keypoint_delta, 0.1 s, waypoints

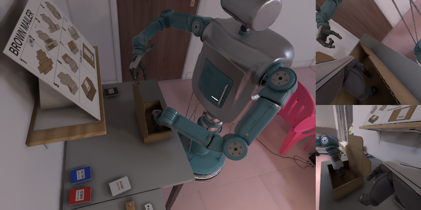R -31 680 804, 42 79 -44, -65 -7 -75, 28, tips 15 17 124, 15 76 125, 6 44 74. L 55 805 592, -16 99 -4, 29 1 -96, 17, tips 14 -25 123, 16 -69 124, 6 -44 73. Base. Camera 822, 6 73 68, 100 -9 0

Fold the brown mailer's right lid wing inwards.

R475520530507461439482462454t500500500i500500500m500500500 L501508498503500494499500507t501505501i500495501m500500500 B500500500
